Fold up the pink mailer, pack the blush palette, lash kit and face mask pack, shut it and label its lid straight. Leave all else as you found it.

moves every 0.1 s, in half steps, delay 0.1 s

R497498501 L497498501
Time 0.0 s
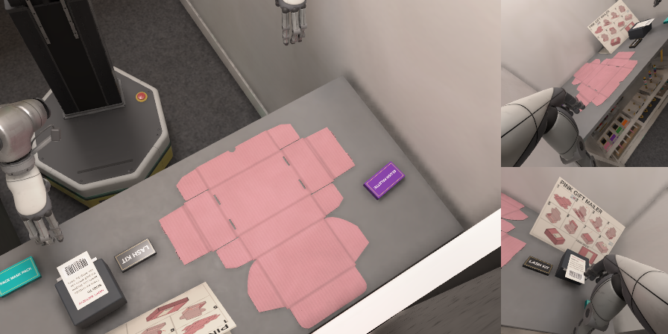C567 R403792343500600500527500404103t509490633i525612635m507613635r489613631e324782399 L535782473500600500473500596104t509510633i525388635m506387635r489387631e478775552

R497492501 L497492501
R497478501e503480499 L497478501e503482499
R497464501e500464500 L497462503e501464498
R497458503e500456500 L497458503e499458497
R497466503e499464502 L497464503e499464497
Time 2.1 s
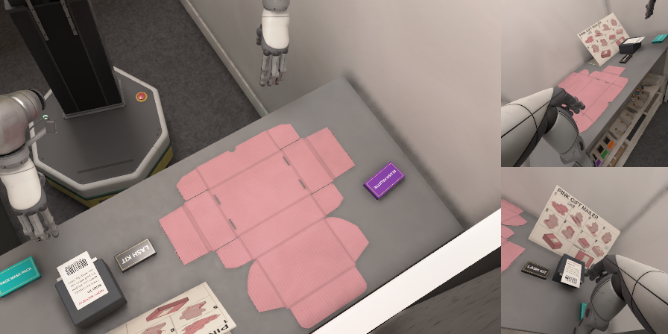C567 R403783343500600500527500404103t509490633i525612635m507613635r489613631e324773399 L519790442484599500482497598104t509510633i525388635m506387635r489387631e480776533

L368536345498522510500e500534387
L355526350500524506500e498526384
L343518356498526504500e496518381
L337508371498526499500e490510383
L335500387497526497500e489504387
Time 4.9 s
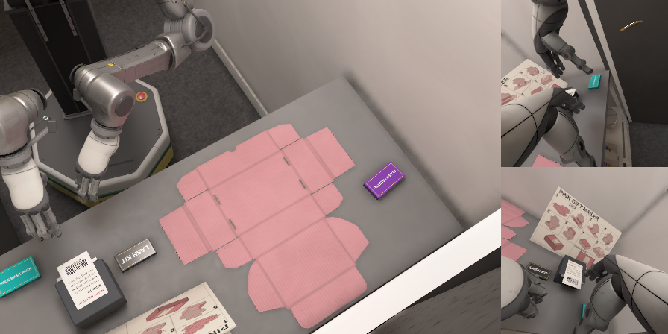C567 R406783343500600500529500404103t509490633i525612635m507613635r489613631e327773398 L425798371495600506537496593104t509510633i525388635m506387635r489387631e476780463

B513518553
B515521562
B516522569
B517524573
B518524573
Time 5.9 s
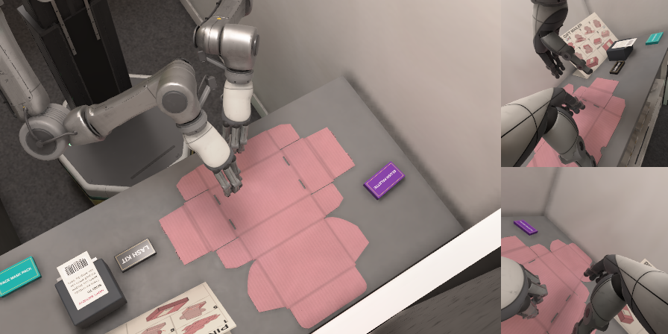C567 R500783371499600500569500427103t509490633i525612635m507613635r489613631e403773385 L504798405492600503491497600104t509510633i525388635m506387635r489387631e507780510

B505507520
hold
hold
R477520473502504501500 L537502485501492498500t500499500i500501500m500501500r500501500 B500500500
R460544446503510503500 L581506473502486496500m500501500r500503500
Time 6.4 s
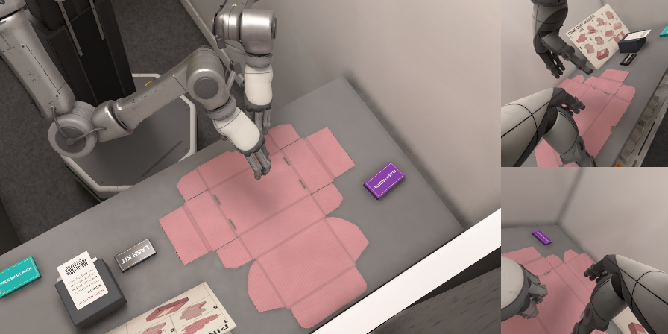C567 R511783379500600500574500432103t509490633i525612635m507613635r489613631e414773386 L513798413492600502484497599104t509510633i525388635m506387635r489387631e510780518

R457554437505512504500 L597510469503482497500t500489503i500506502m500504501
R456550434505512504500 L598512467503482497500t500498500i500502500m500502500
R453548435506512502500 L596512468502482496500
R449546435506512502500 L593514470500482496500
R449542435503512503500e458500482 L591518469500482496500
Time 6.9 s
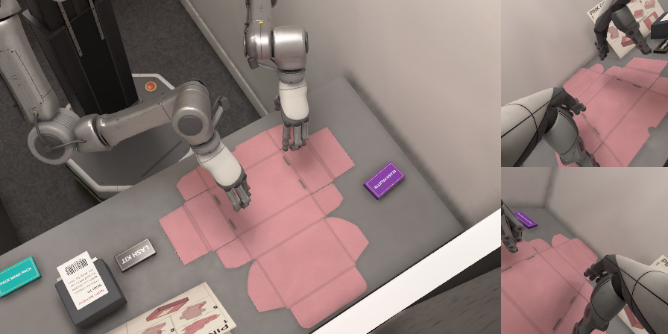C567 R500796363497600505566506425103t509490633i525612635m507613635r489613631e402776384 L538801405493600504470494595097t509505634i525394637m506390636r489390631e516774509

R450540433503512503500 L593522470502482496500t500501500
R451542432505512504500 L592530471502482494500
R453544435505512504500 L587540474500482494500
R461554447503512503500 L573554476500482494500
R469562461503512503500 L555564482500484494500
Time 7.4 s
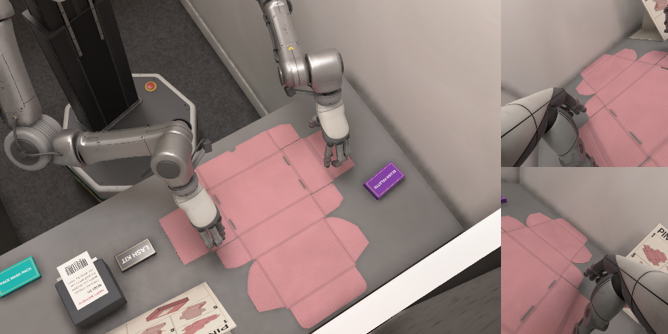C567 R487809344494599510557512419103t509490633i525612635m507613635r489613631e391777380 L563809396495600505454493589098t509507633i525395637m506390635r489390631e520767497

R482540480 L529542493500490496500
R493512497 L508514501
R498498504
hold
hold
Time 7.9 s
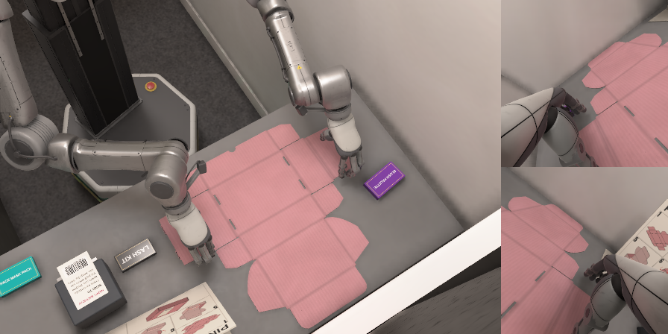C567 R483817339493599512553514416103t509490633i525612635m507613635r489613631e389778381 L571818394497600505447494585098t509507633i525395637m506390635r489390631e519766491

hold
R499498502
hold
hold
R500522500 L501522498
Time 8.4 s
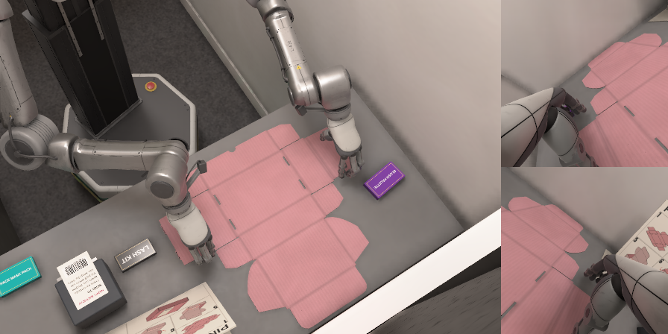C567 R483817339493599512553514416103t509490633i525612635m507613635r489613631e389778381 L571819393497600505447494585098t509507633i525395637m506390635r489390631e519766491

R501544498 L504544495
R500540500 L502540496
R500522500 L500522500
R499516502 L497516503
R498512504 L497514503
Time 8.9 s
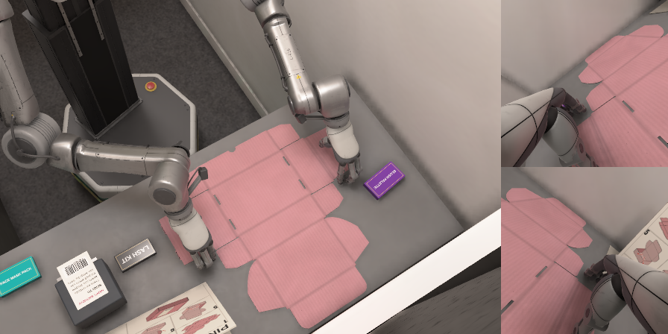C567 R483826338493599512553514416103t509490633i525612635m507613635r489613631e389779383 L572827392497600505447494585098t509507633i525395637m506390635r489390631e517766488

R498508504 L499508502
L499500502500500500500
hold
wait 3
R497496501
hold
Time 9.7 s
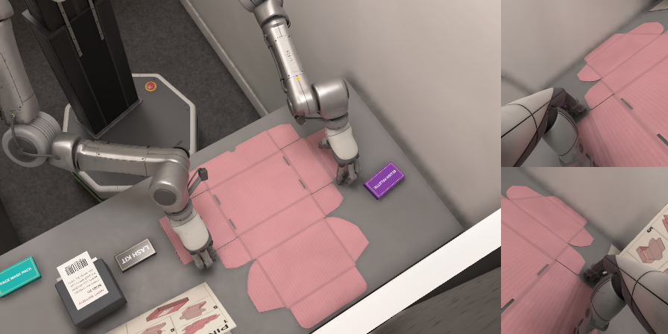C567 R483828339493599512553514416103t509490633i525612635m507613635r489613631e389780383 L571829393497600505447494585098t509507633i525395637m506390635r489390631e516767488

L498496504
hold
hold
hold
R499504502e504496495 L497504501
R499508502e504496495 L497508501
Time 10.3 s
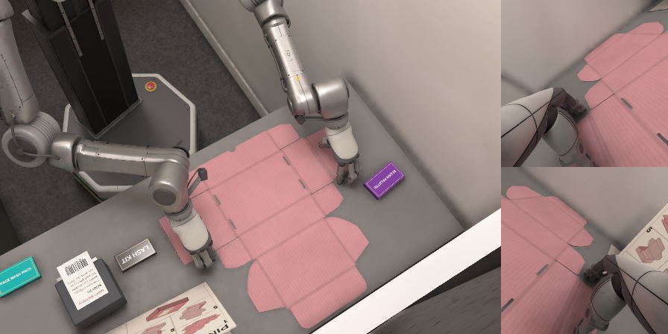C567 R483828339493599512553514416103t509490633i525612635m507613635r489613631e389779383 L572829393497600505447494585098t509507633i525395637m506390635r489390631e516767488

L499506502
Li500494498
R499506502502502501500 Li501493497
Li501492497
Li501492496
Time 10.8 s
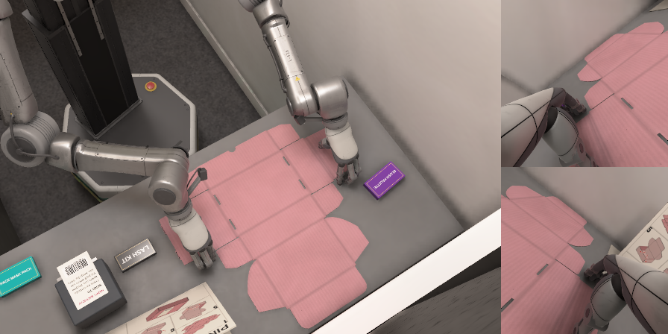C567 R483828339493599511552513416103t509490633i525612635m507612635r489613631e389779383 L572829393498600504447495585098t509507633i524395637m506391635r489390631e516767488

Li500494497m500500501
R498504504 L497504503i500499499
R497500507m500501501 L497500507i500502501
R495496511 L495496513
R490494520 L489496521
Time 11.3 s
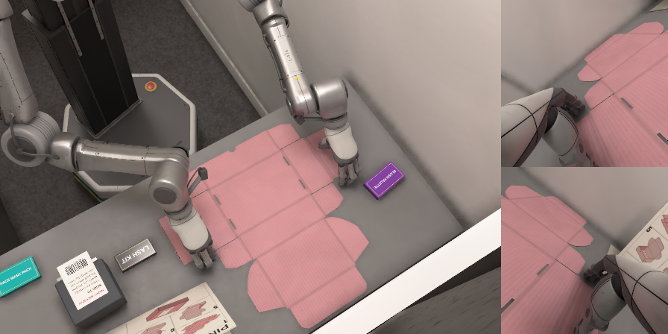C567 R483828339493599511552513416103t509490633i525612635m506614635r489613631e389779383 L571829393498600504447495585102t509507633i525389635m507390635r489390631e516767488

R484496528 L484496528
R480498537 L481496535
R482498542m500499500 L482498542
R481498551 L480498552
R478498558 L477500560
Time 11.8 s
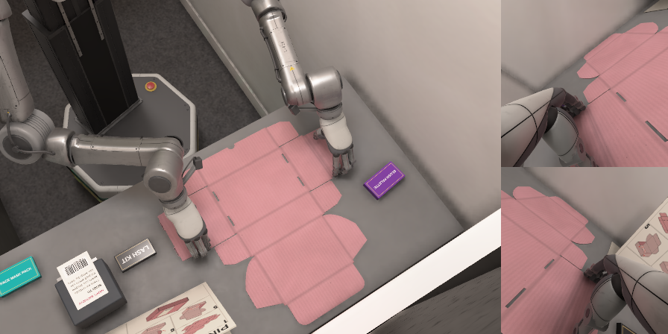C567 R479828347493599512552513416103t509490633i525612635m507614636r489613631e384782387 L568829401498600505447495585101t509507634i525391635m507390636r489390631e515772498

R475500565 L475500565
R473500569m500499500e476516527 L473500569m500501499
R474500567 L474500567
R476500562m500498500 L476500562
R480500552m500499500 L480500552
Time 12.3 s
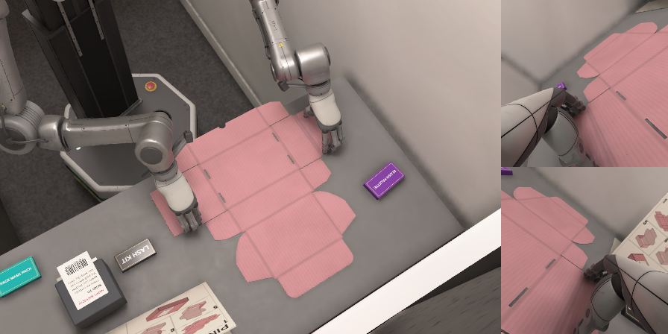C567 R473827364493599511552513416103t509490633i525612635m507613635r489613631e377787395 L561829418498600505447495585101t509507634i525391635m507390635r489390631e512779517

R485500541 L485500541e499502539
R491500522 L489500521m500500501
R495498507 L495496507
R498486499 L499484497
R500472496503500499500 L495468496500500500500
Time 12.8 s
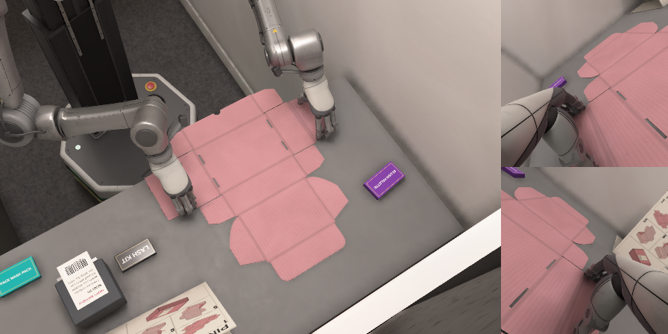C567 R470827373493599512552514416103t509490633i525612635m506613635r489613631e373790400 L558829427497600505447494585101t509507634i525391635m507390635r489390631e510780526

R500464494512502496500 L469456496493500495500
R499460491523506497500 L437450495486500492500t500501500i500498500m500499500r500499500
R499462487530508495500 L415462497484500491500t500503500i500497500m500497500r500497500
R501470483534508492500 L404478497485500489500t500497500i500503500m500501500r500502500
R501476481534508492500e514490482 L401488493485500489500t501494500i500505500m500504499r500505500
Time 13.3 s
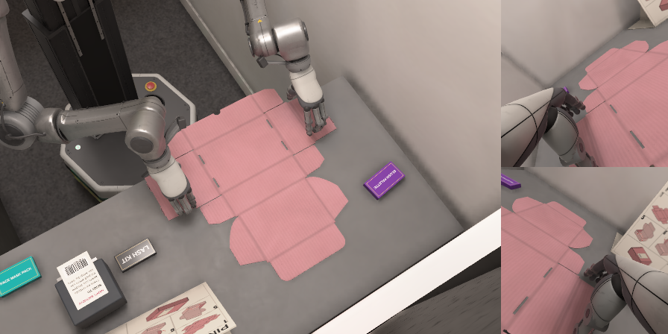C567 R470819371496596527549525417103t509490633i525612635m506612635r489613631e376789398 L547819425502600497447504585104t509509633i525388635m507389636r489388631e504784530

R502478479534508492500 L399494492482500490500t501496501i500502500m500504500
R503478477534508492500 L401498493482500490500i500497498m500505500r500505500
R502480479534508492500 L400500495484500491500t500501500m500506500r500505500
R503480477534508492500 L400502495484500491500r500505500
R504482476533508494500 L399506497483500489500t500499499i500491497m500505500r500505500
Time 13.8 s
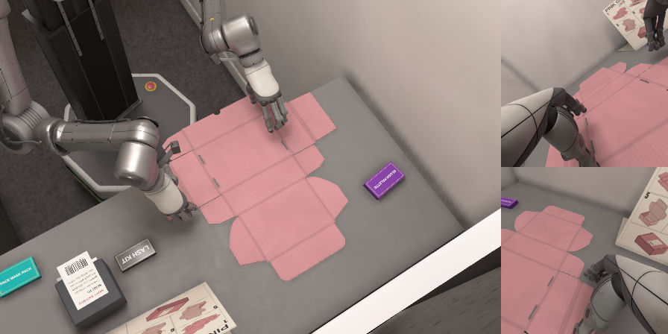C567 R472812366506582557546548425103t509490633i525612635m506612635r489613631e380786394 L521817423511598482448522583092t510504635i525397637m507395635r489396631e481793536

R506484476533510494500 L400510500483500489500t501496499m500505500r500505500e403514524
R506486476532510492500 L403518503483500489500t501495500m500505500r500505500e427504535
R506486476532508492500 L412536513482502490500t501495500m500505500r500505500e428498543
R506486476533508494500 L424546520484502491500t501494500m500505500r500505500e436492545
R506488476533508494500 L453532515t501494500m500505500r500505500e466494529
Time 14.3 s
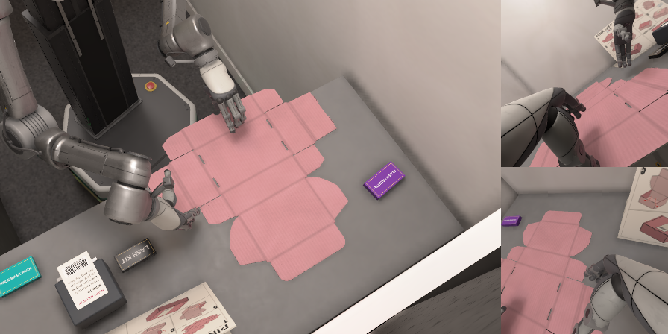C567 R474808360517559579545566440103t509490633i525612635m506612635r489613631e386784389 L496821422521592467451539578086t510500634i524393636m506403635r489404631e457795544

R506490476534508492500 L482512506496502498500t501494500m500505500r500505500e494498510
R506492476534510492500 Lt501494500m500505500r500505500e504500502
R506490474531510493500e510480472 Lt501494500m500505500r500505500
R506490476531508493500e502474464 Lt501495500m500505500r500505500
R506492476534508492500e511476468 Lt501495500m500505500r500505500
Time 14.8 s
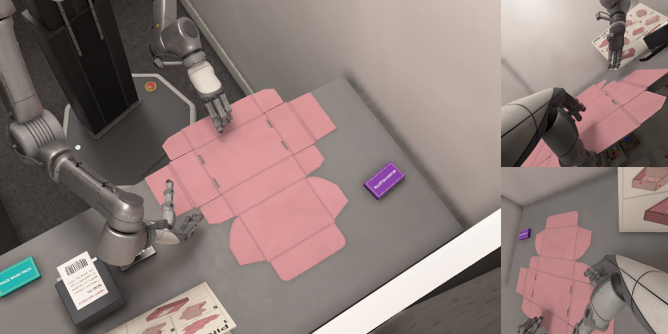C567 R476804354526530592546580461103t509490633i525612635m506612635r489613631e391779384 L490825424523590463453544577072t512490634i524393636m506411635r489411631e452795548

R506494476534510492500e521478476 Lt501495500m500505500r500505500
R506496476533510494500 Lm500505500r500505500
R507502477533508494500 Lt501496500m500505500r500505500
R508508480534508492500 Lm500505500r500505500
R506516485532510492500 Lt500497500m500505500r500505500
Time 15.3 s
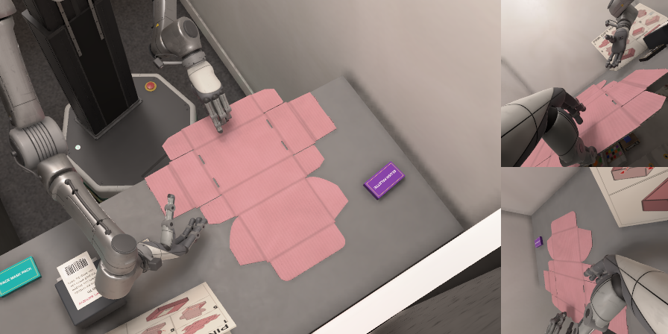C567 R478802347534497594549586485103t509490633i525612635m506612635r489613631e396773376 L490825424523590463453544577062t513484634i524393636m506419635r489419631e452795548

R501522492528508495500 Lt500497500m500505500r500505500
R500516500519504497500 Lm500505500r500505500
Lt500497500m500505500r500505500
Lm500505500r500505500
Lt500497500m500505500r500505500
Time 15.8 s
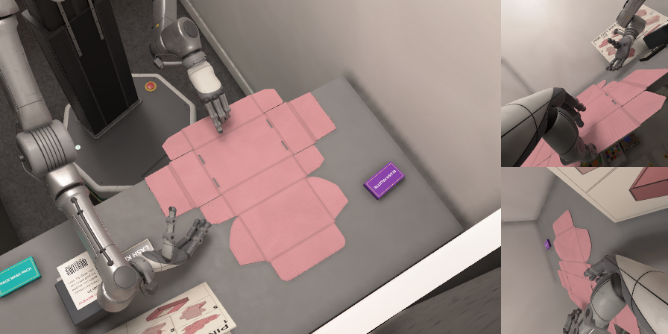C567 R479805344539475589554584501103t509490633i525612635m506612635r489613631e403766372 L490825424523590463453544577054t514480634i524393636m506427635r489427631e452795548

Lt500497500m500505500r500505500
Lm500505500r500505500
L501500503t500497501m500505500r500505500
R500498504 L501502503m500505500r500505500
Lt500497500m500505500r500505500
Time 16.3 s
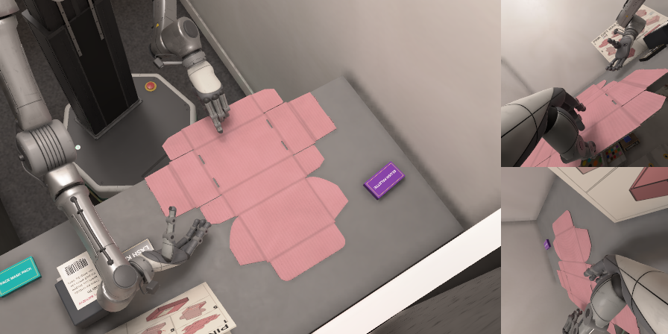C567 R479805344539476589553585500103t509490633i525612635m506612635r489613631e403766372 L490825424523590463453544577046t514476634i524393636m506435635r489435631e452795548

Lt501495500m500505500r500505500
Lt501495500m500505500r500505500
Lt501496500m500505500r500505500
Lt501496500m500504500
Lt501496500
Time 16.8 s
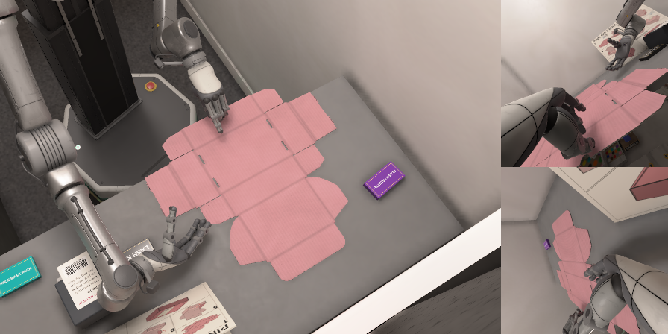C567 R479806344539476589553585500103t509490633i525612635m506612635r489613631e403766372 L490826424523590463453544577036t515470634i524393636m506443635r489443631e452795548

Lt501496500
Lt501496500
Lt501496500
Lt501496500
Lt501496500
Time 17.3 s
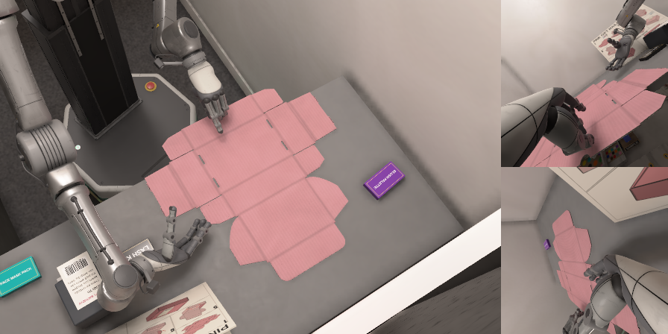C567 R479806344539476589553585500103t509490633i525612635m506612635r489613631e403766372 L490826424523590463453544577029t516464634i524393636m506445635r489445631e452795548

Lt501496500
hold
Lt501497500
Lt501497500
Lt501497500
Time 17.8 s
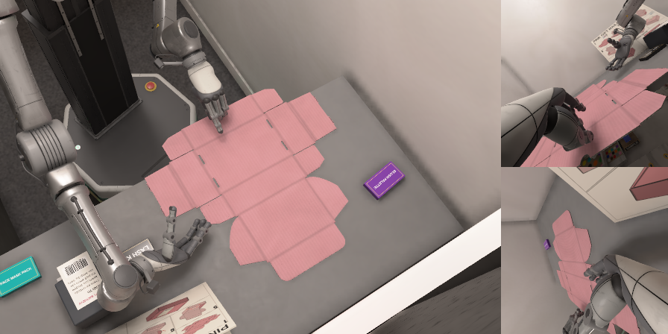C567 R479806344539476589553585500103t509490633i525612635m506612635r489613631e403766372 L490826424523590463453544577023t517458634i524393636m506445635r489445631e452795548

Lt500497500
Lt500499500r500494501
Lt500493497i500501500m500503498r500477500
Lt500501500i501496499m500501500r500487500
Lt500499501i501498499r500507499
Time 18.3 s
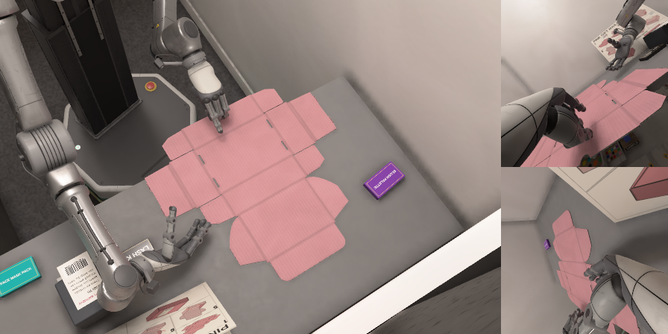C567 R479806344539476589553585500103t509490633i525612635m506612635r489613631e403766372 L490826424523590463453544577017t518454633i524395637m506445635r489431632e452795548

Lt500500501i501497498r500506500
Li500501499r500505499
Li500504500r500502500
Li500505500r500505500
Li500505500r500505500
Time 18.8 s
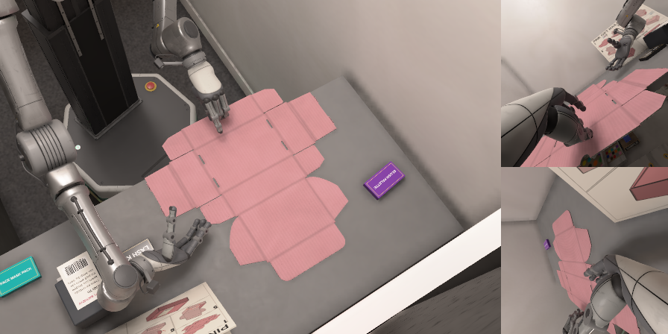C567 R479806344539476589553585500103t509490633i525612635m506612635r489613631e403766372 L490826424523590463453544577018t518454635i525395636m506445636r489438632e452795548

Li500504500r500505500
Li500505500
Li500505500
Li500505500
Li500505500
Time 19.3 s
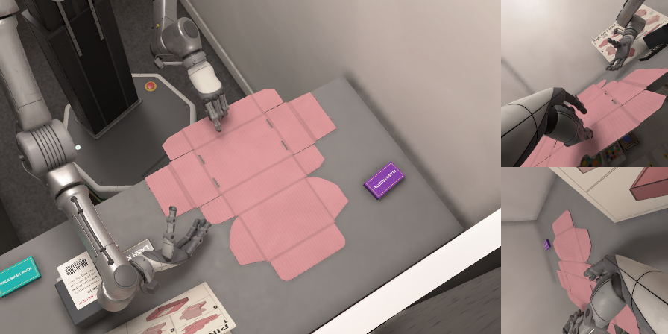C567 R479806344539476589553585500103t509490633i525612635m506612635r489613631e403766372 L490826424523590463453544577014t518454635i525403635m506445636r489444632e452795548

Li500505500
Lt498512500i500526500m500489500r500491500
Li500525500
Li500520500m500490500r500492499
Lr500495500
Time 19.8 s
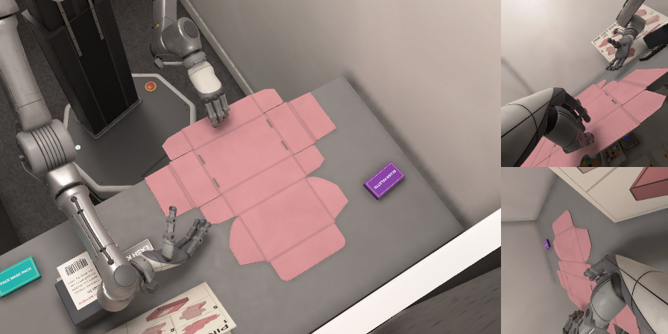C567 R479806344539476589553585500103t509490633i525612635m506612635r489613631e403766372 L490826424523590463453544577016t516464635i525429636m506436636r489437632e452795548

Lt500501500i500503500
hold
hold
Lt501496500i500504500m500504500r500503500
Lt501494500i500506500m500506500r500506500
Li500507500
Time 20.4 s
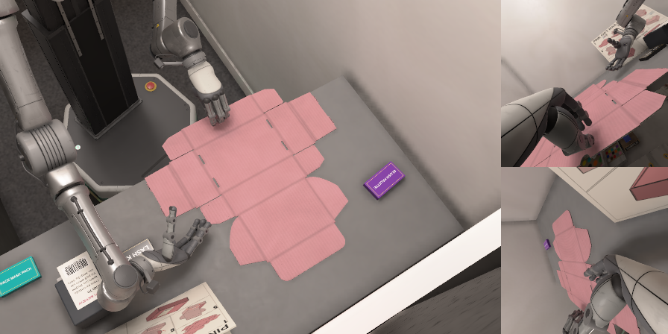C567 R479806344539476589553585500103t509490633i525612635m506612635r489613631e403766372 L490826424523590463453544577013t516464635i525435636m506435636r489434632e452795548

Lt501495500i500507500m500506500r500506500
Lt501495500i500507500m500506500r500506500
Lt501495500m500506499r500506500
Lt501495500
Lt501492498i499506498m500503499
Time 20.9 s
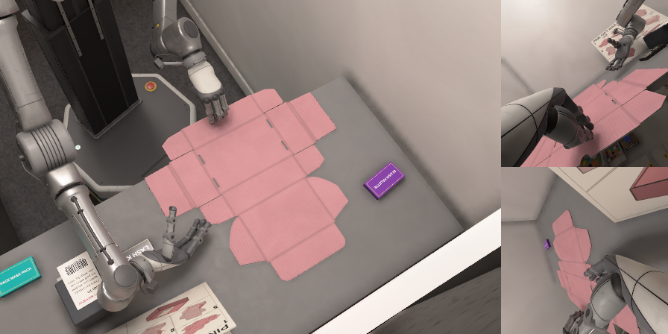C567 R479806344539476589553585500103t509490633i525612635m506612635r489613631e403766372 L490826424523590463453544577000t517457635i525444636m506445635r489444632e452795548

Lt501486494i498509496m500504498
Lt501492497i498505498m500502499
Lt500495498i499503498
Lt500497499i499503499m500501500
L501504498t501497499i499503499
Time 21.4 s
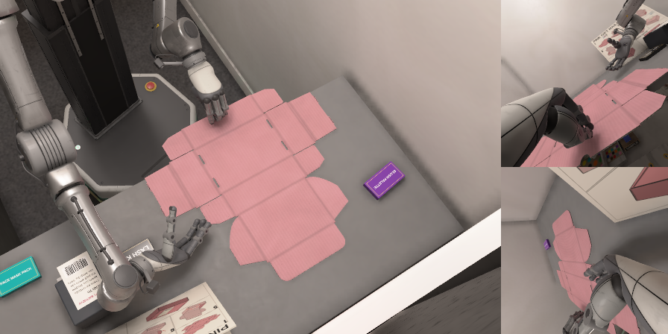C567 R479806344539476589553585500103t509490633i525612635m506612635r489613631e403766372 L490826424523590463453544577000t518454634i525444636m507446635r489445632e452795548

R497496501 L501516492i499503499m500501500e511502489
R498496499500502500500 L500526489500502500500t501497499e522502490
R498496499 L500528496e521502496
R497496501 L499524502e513502499
R498496499 L499520502t502488495i498508497m500504498e505502498
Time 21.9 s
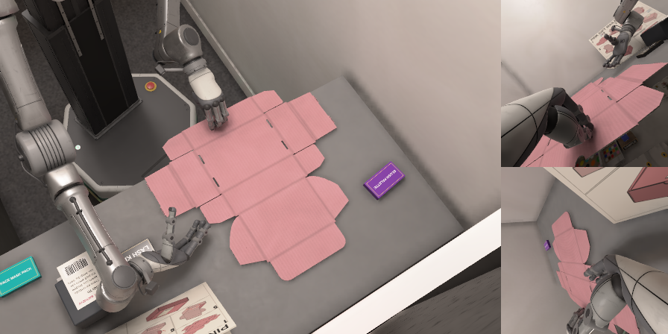C567 R479805343539476589553585500103t509490633i525612635m506612635r489613631e403766372 L490831422523590463454544577000t518454634i525444636m507446635r489445632e455795547

R498496499 L500518500t502490496i498507497m500503498e500500496
R496496498 L503514499t500499499i499503499m500501499
R508496506 L502512501i500502499
R538496524 Lt502488496i498508497m499503499
R562496543 Lt505474489i496515493m499507497
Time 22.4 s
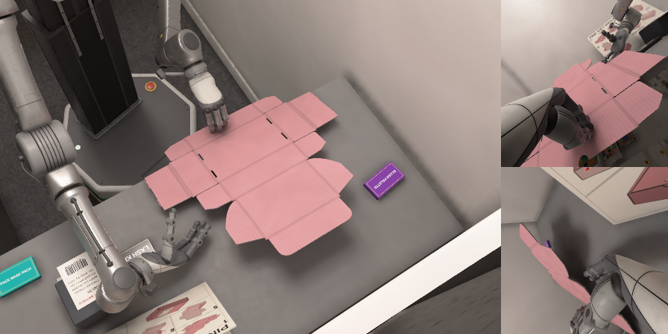C567 R481805343540476589553585500103t509490633i525612635m506612635r489613631e403765371 L491835422523590463454544577000t518455633i525444636m507446635r489445632e455795546

R571496549 L501500503t507466482i495521490m499510495
R571498547 Lt507467482
R569498546 Lt504467482i496523489
R557496539 L500492500t504470483i496523489
R529488523497502501500 L497474501t504482491i497516493m500501499
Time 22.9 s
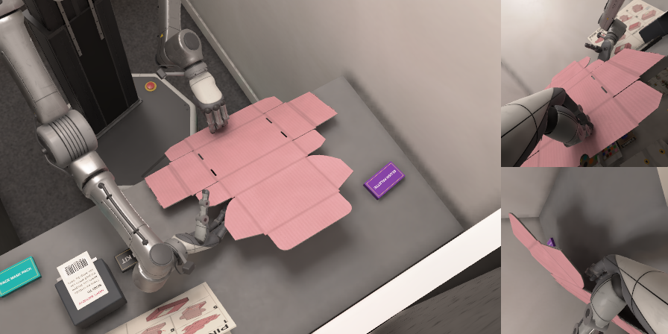C567 R500805356539475589553585500103t509490633i525612635m506612635r489613631e413767377 L491835422523590463454544577000t519449632i526443636m506451633r489445632e455795546

R505486509496502500500 L505460489t502489494i497512495m500499500
L523456462t501496497i498508497m500497501
R497496503 L540458435t500502499i498503499m500496502
R499498502 L550464417t499504500i499502499m500496502e578504418
R499498502498500499500 L548478422e588494424
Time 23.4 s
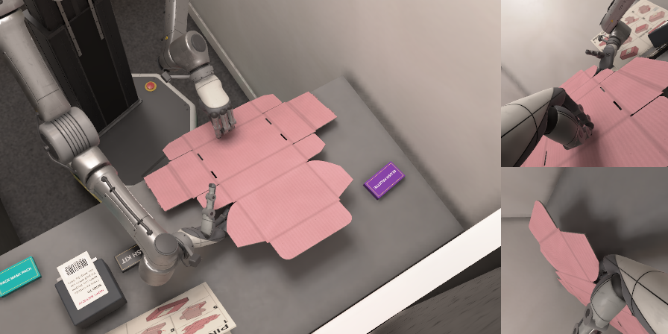C567 R502803357540477589553585498103t509490633i525613635m506612635r489613631e413769380 L497825411523590463454544577000t518452632i526443636m506450633r489445632e462796539

R499498502494498498500 L532500450m500496502e558494450
R498500504489498495500i500499500 L514514478e522496474
R497504507484498496500 L505518493i500502500e512498488
R499508508482496497500i500498501 L503518497t501497499i499503499e516496492
R501514507480496496500 L503524497t503483494i497512495m500504498e516498494
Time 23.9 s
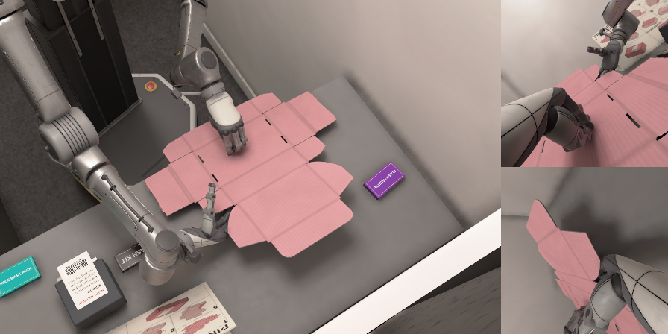C567 R502805358538485591555583491103t509490633i525615634m507613635r489613631e412770381 L503826401523590463454544577000t518454632i526443636m506447634r489445632e475795527

R501518507480496496500i500495502 L504528495t506471486i495519491m500508496e511498494
R499518513481496494500i500494502 L503526497t506470484i494521490m499509495e505500493
R496510516480496492500i500494502 L500524500i495522489
R491498516483492489500i500494502 Lt506473485
R489486515488490486500 Lm501503499
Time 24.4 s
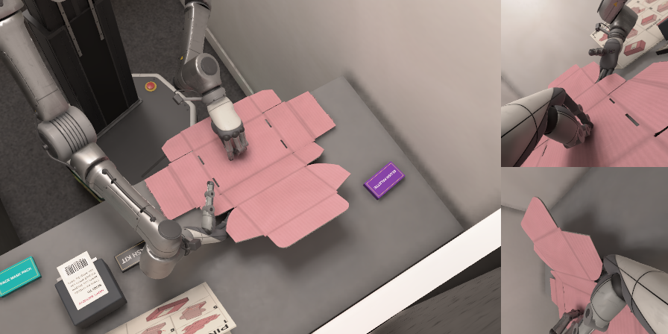C567 R501810360534500594560577478103t509490633i524614634m506613635r489613631e410773384 L504830399523590463454544577000t519447630i525442637m504452630r489446631e478794526

R491484516491488485500i501494502
R491484516491488485500i501494502 L500512506499500502500t503474486i495526488m501503500
R489486515489488485500i501494502 L500510506496500500500t503474486
R487486516490488483500 L498510506494500498500t503474485
R486486518490488483500i502494502 L498512506493500495500t503474485
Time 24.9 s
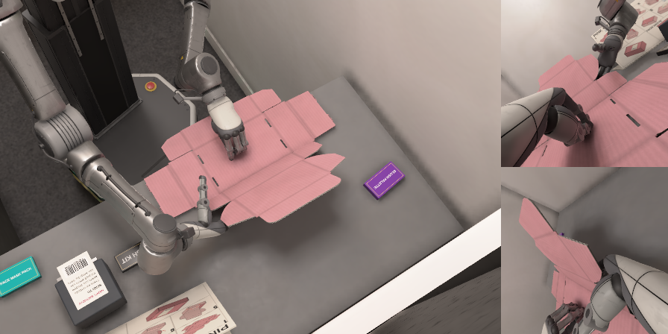C567 R498807363525506597572566477103t509490633i524613635m506613635r489613631e407775385 L504830400524589461454546576000t519446631i525440637m505454630r489445632e477795526

R486488518489486485500 L497512507493498497500t503474485
R486490518491486485500 L497512507494498498500t503474485e493500506
R486490518492488484500 L498512506494500498500t503474485e507498505
R488492519490488483500 L500512506493500497500t503474485e507498505
R487492521489488485500i501496501 L500510506493500497500t503474485e500500504
